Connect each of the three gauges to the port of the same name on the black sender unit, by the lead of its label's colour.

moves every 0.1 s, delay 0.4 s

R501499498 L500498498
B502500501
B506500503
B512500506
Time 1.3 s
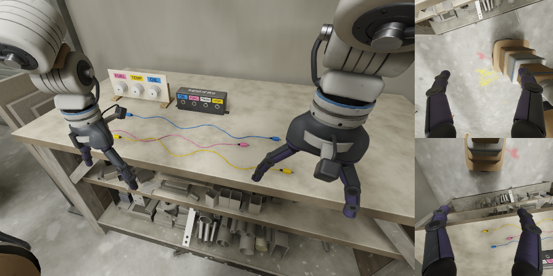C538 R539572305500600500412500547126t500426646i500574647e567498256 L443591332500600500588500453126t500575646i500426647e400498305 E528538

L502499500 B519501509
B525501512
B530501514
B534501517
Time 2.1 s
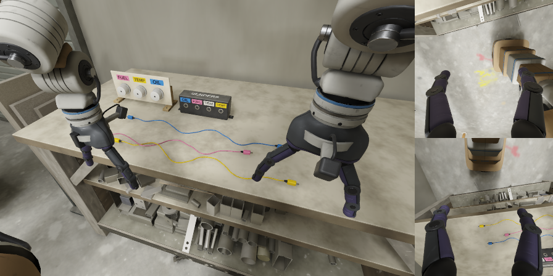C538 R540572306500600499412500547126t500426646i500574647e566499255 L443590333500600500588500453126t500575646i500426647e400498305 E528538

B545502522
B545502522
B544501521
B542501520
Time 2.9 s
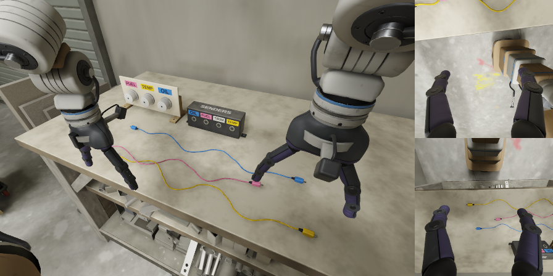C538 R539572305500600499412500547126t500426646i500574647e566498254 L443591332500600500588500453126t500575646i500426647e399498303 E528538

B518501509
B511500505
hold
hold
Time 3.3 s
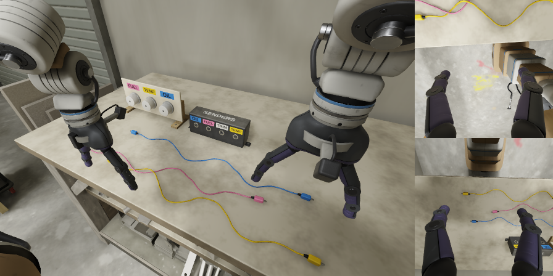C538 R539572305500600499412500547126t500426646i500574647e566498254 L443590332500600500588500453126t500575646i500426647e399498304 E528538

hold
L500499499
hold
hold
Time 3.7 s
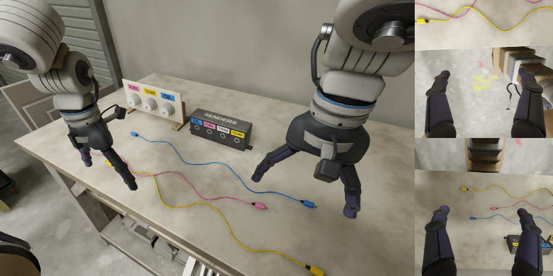C538 R539572305500600499412500547126t500426646i500574647e566498255 L443590332500600500588500453126t500575646i500426647e399498304 E528538

hold
hold
hold
R500503498e496499496 L500502498e502502501
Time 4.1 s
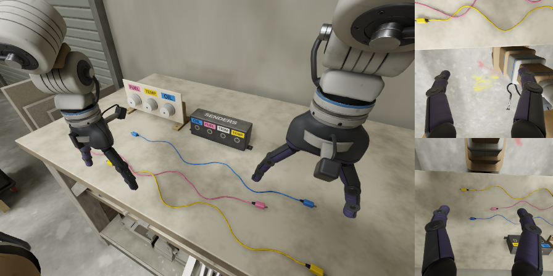C538 R539572305500600499412500547126t500426646i500574647e566498256 L443591332500600500588500453126t500575646i500426647e400498305 E528538

R501510498e495503494 L501509499e504507500
R501516498e496513497 L501515499e504513499
R501517498e498519500 L500517498e503517499
R500516498e498519501 L500516498e502516499
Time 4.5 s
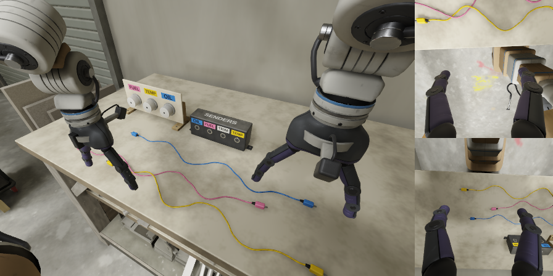C538 R539572305500600500412500547126t500426646i500574647e566498256 L443591332500600500588500453126t500575646i500426647e400498305 E528538

R500511498e498513501 L500511498e502511500
Re498506501 Le502504500
hold
hold
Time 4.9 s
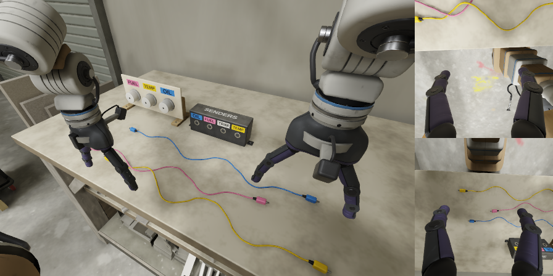C538 R539572305500600499412501547126t500426646i500574647e566495254 L443591332500600500588500453126t500575646i500426647e401496304 E528538

R501500498
hold
R503499497 Lt500493500i500507500
R511500494 Lt500488500i500512500
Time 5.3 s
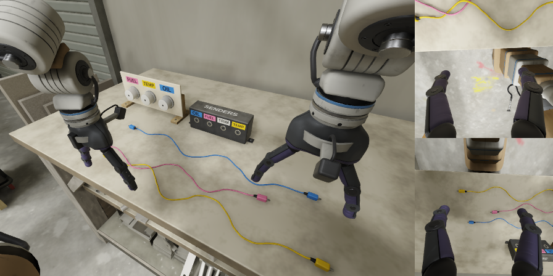C538 R539572305500600500412500547126t500426646i500574647e566496254 L443590332500600500588500453126t500575646i500426647e401496303 E528538

R521501490 Lt500489500i500512500
R532502485501500500500 Lt500491500i500511500
R540502481 Lt500493500i500511500
R544502478502500499500 Lt500495500i500511500
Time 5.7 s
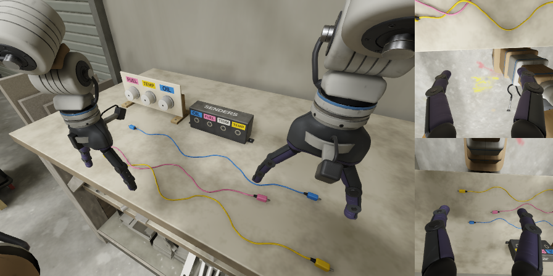C538 R540572305500600500412500547126t500426646i500574647e566496254 L443591332500600500588500453124t500570646i500430647e401496303 E528538

R545502477e538496478 Lt500495500i500511500
R545502476502499498500 Lt500494500i500511500
R544501475 Lt500493500i500511500
R545500473501499499500 Lt500492500i500511500
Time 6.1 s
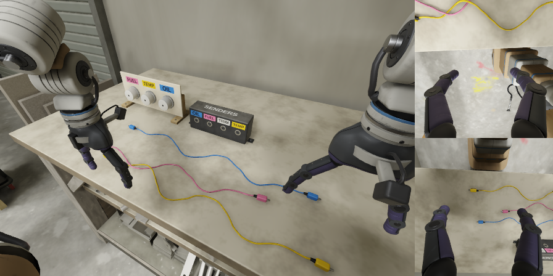C538 R555573299500600501412500547126t500426646i500574647e580495250 L443591332500600500588500453096t500558646i500445647e401496303 E528538

R545500472501499499500 Lt500492500i500512500
R545499472 Lt500492500i500512500
R544498473500499499500e522502469 Lt500492500i500510500
R544498472499499500500e519503468 Lt500492500i500506500
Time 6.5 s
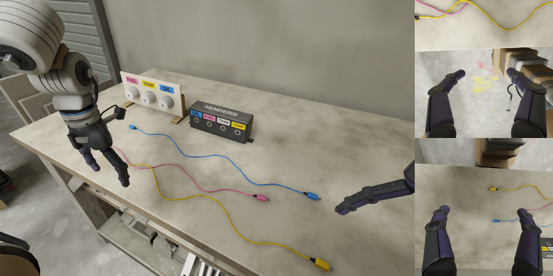C538 R574574289502600504411500546126t500426646i500574647e597493239 L443591332500600500588500453076t500551646i500458647e401496304 E528538

R544497471 Lt500489500i500504500
R543496472498501500500 Lt500488500
R542495472497502500500 Lt500491498i500515496
R538495473497502500500e505501479 Lt500496500i500500499
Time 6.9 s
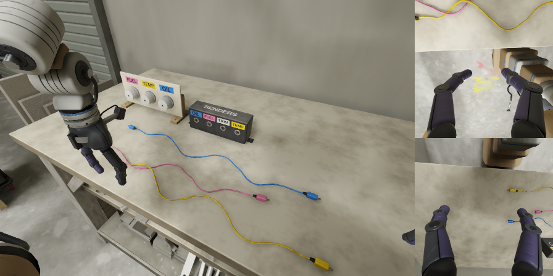C538 R593574278502600505411499545126t500426646i500574647e610495225 L442591332500600500588500453054t500541646i500470647e400496304 E528538

R534495475497501500500e500496482 Lt500499500i500498500
R527496479498501500500e499496487
R520496484
R511497491499501499500
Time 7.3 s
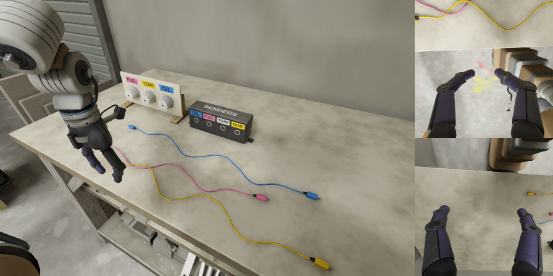C538 R611573266500600503411499546126t500426646i500574647e618498212 L442590332500600500588500453033t500528646i500479645e400496304 E528538

hold
R500499499 Li500499500
R499499499
R499499498500500500500
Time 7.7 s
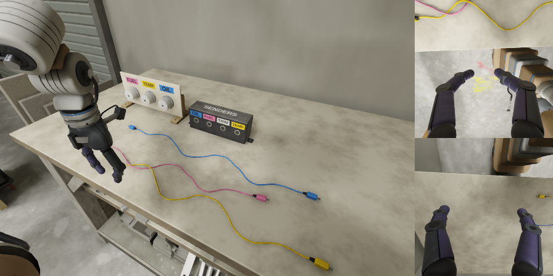C538 R622572258499600501412499547126t500426646i500574647e619498204 L442591332500600500588500453038t500528646i500474646e400496304 E528538

hold
L500498498
L499497498
hold
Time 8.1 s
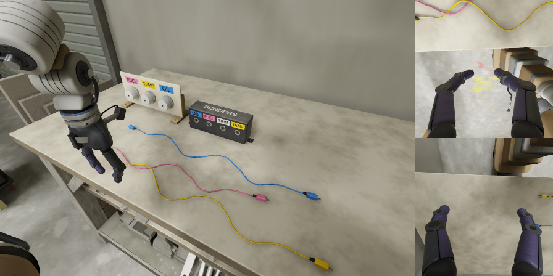C538 R623572258500600500412500547126t500426646i500574647e619497204 L442591332500600500588500453038t500528646i500473646e400496304 E528538

hold
L500499499
hold
L500499501500497498500
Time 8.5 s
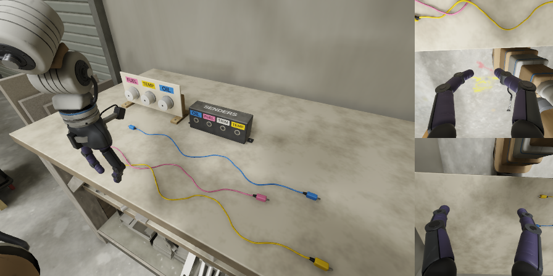C538 R623572258500600500412500547126t500426646i500574647e619498204 L442590332500600500588500453038t500528646i500473646e400496304 E528538

L500498504501492495500
L500498508501487493500
L500499511501482490500
L501499514500478487500e478519495
L502500517499474484500e476524495
L504502520497471482500e474532497
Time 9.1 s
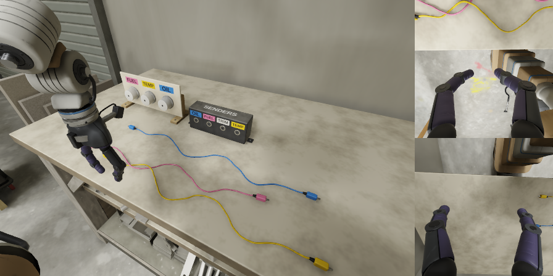C538 R622572258500600500412500547126t500426646i500574647e618498204 L442590333503600500591497458038t500528646i500473646e398497303 E528538

L506505521495469479500e474540498
L511507522492467477500e476547500
L516510522488468477500e481552505
R500499499 L524514523484468475500e490557511
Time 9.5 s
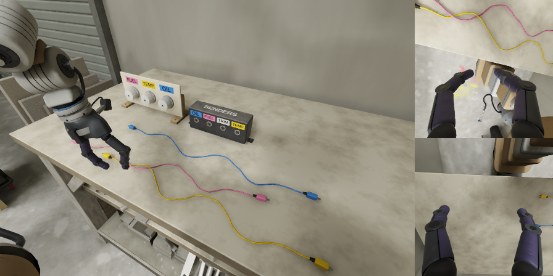C538 R623572258500600500412500547126t500426646i500574647e619497204 L444590338519598503597482483038t500528646i500473646e388506301 E528538

L534515521481471475500e499560516
L545516519478474476500e507561522
L557515515475478478500e520557528
L568513511473482481500e532550534
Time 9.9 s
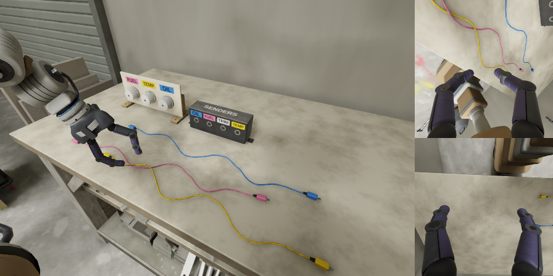C538 R623572258500600500412500547126t500426646i500574647e619497204 L449593350550586509578451538038t500528646i500473646e378526301 E528538

L578508505473487485500e543541537
L586504498473490488500e552532538
L589500491475494493500e559519537
L590495484477496497500e566508536
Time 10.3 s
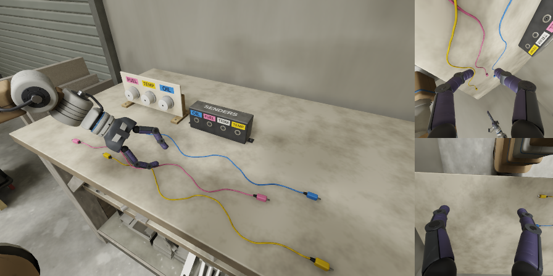C538 R623572258500600500412500547126t500426646i500574647e619497204 L469601359574566507536451579038t500528646i500473646e382551310 E528538

L586491479481498502500e569496531
L579489475486499505500e569486525
L573488473490499508500e570477519
L563489475494498510500e566471511
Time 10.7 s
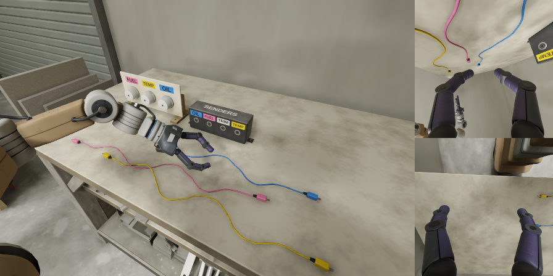C538 R622572258500600500412500547126t500426646i500574647e619497203 L505603358585553495517483597038t500528646i500473646e403565326 E528538

L554489478497496510500e561467505
L545489481500495510500e553464498
L537489485503495509500e548466494
L531489490505495508500e543469491
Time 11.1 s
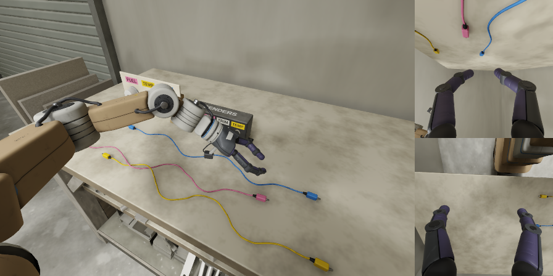C538 R622572257500600500412500547126t500426646i500574647e618497203 L540600349581556483516507599038t500528646i500473646e432560337 E528538

L525490494506494507500e538472487
L519490496506494505500e531477487
L513491498505495503500e522482489
L508492499504497502500e516486491
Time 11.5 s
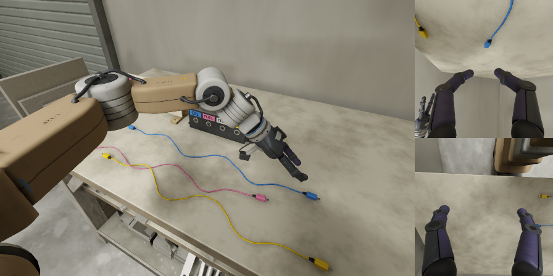C538 R622572257500600500412500547126t500426646i500574647e618498203 L559597341574566486510511599038t500528646i500473646e455545337 E528538

L505494499503498502500e511491493
hold
hold
hold
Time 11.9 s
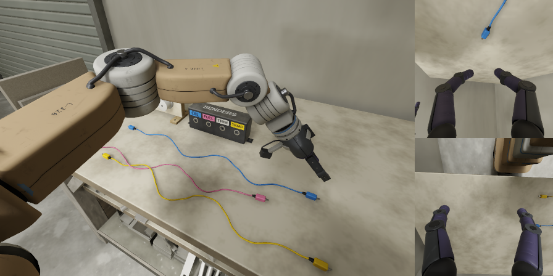C538 R622572257500600500412500547126t500426646i500574647e618498203 L570593340568574498500503600038t500528646i500473646e467535333 E528538

hold
hold
hold
L497499500
hold
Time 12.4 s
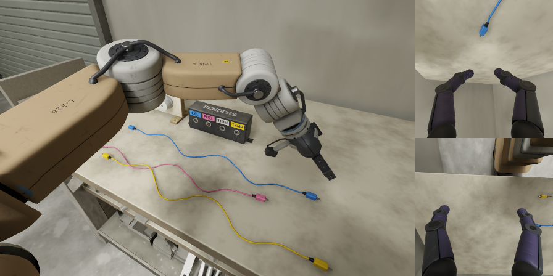C538 R622572258500600500412500547126t500426646i500574647e618497203 L572592340566575501498500600038t500528646i500473646e470533331 E528538

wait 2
L498507499
L499517499
L499525500500500499500
L498529499
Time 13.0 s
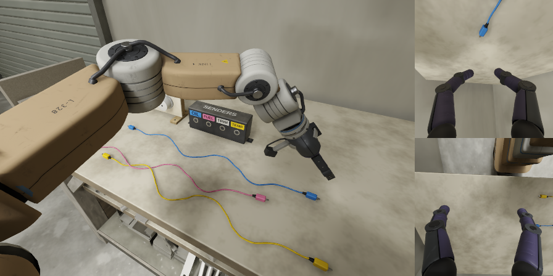C538 R622572258500600500412500547126t500426646i500574647e618497203 L571592340566575501498500600038t500528646i500473646e470533331 E528538

L498527499
L498524499
L498517499
L498512499
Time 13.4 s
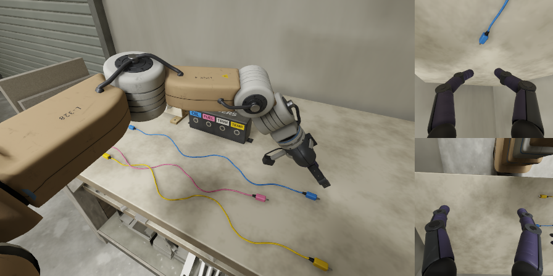C538 R622572258500600500412500547126t500426646i500574647e618497203 L572601340567575501498500600038t500528646i500473646e470537332 E528538

L499505500
hold
L498499499
hold
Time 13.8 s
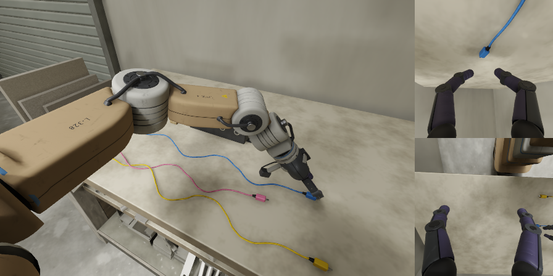C538 R622572257500600500412500547126t500426646i500574647e618497203 L571611340567574501498500600038t500528646i500473646e471544332 E528538

hold
hold
L502508500
L505517500
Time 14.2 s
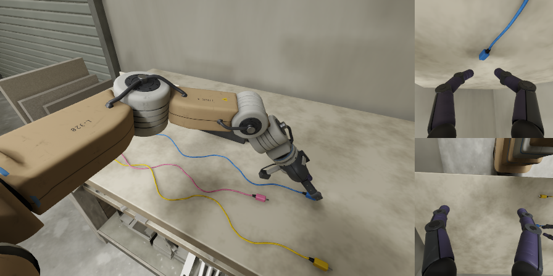C538 R622572257500600500412500547126t500426646i500574647e618497203 L572612340567574501498500600038t500528646i500473646e471545332 E528538

L504519499501500500500
L501516500
L500514499
L499510500
L498506499
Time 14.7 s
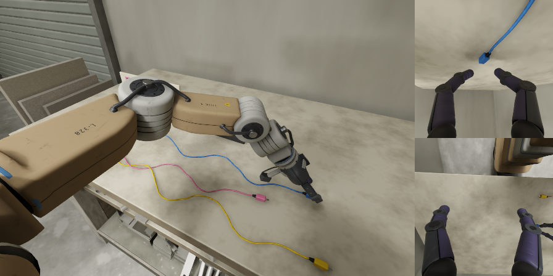C538 R622572258500600500412500547126t500426646i500574647e618497203 L573616340567574501498500600038t500528646i500473646e473548331 E528538

hold
hold
Lt500495500i500504501
hold
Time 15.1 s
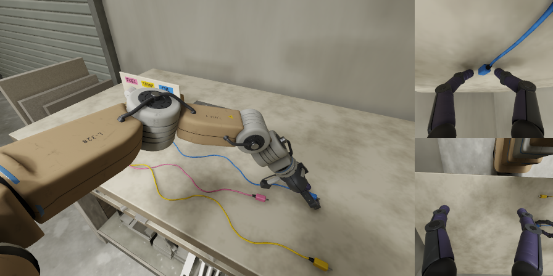C538 R622572258500600500412500547126t500426646i500574647e618497203 L574623340567575501498499600038t500528646i500473646e474552330 E528538

Lt500495500
L498500500t500495500i500505500
Lt500495500i500506500
L498500501t500495500
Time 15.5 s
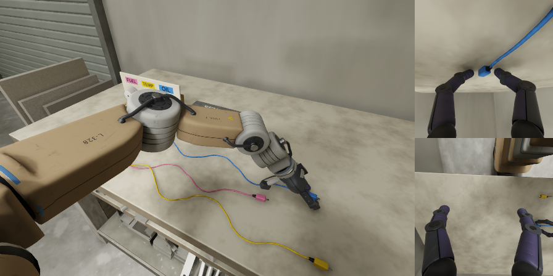C538 R622572258500600500412500547126t500426646i500574647e618498203 L574623340567574502498499600036t500526646i500474646e474553330 E528538

Lt500495500i500506500
Lt500495500i500506500
Lt500495500i500507499
Lt500495500i500507499
